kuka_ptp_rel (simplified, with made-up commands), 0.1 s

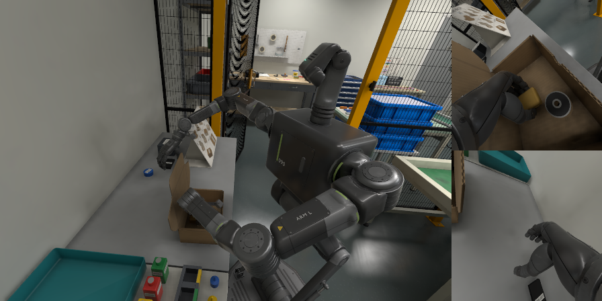R joints 30 93 -52 96 111 -33 -31, 394 -503 915, 0 1 -100, 93 36 0, 76, tips 15 1 124, 21 91 126, 4 92 125, -13 93 122, -28 94 107. L joints 66 -3 -94 70 95 -52 -51, 339 -187 822, 0 0 -100, 43 90 0, 41, tips 15 -18 124, 21 -73 125, 3 -74 125, -13 -72 122, -27 -91 109. Torso joints 342. Base. Camera 520 419 1523, -37 -78 -49, -91 40 5

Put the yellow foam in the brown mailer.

R: PTP_REL {A1 0.33, A2 -1.43, A3 0.55, A4 -0.93, A5 -5.45, A6 -0.20, A7 7.32}
R: GRIP(75.8)
L: GRIP(25.7)
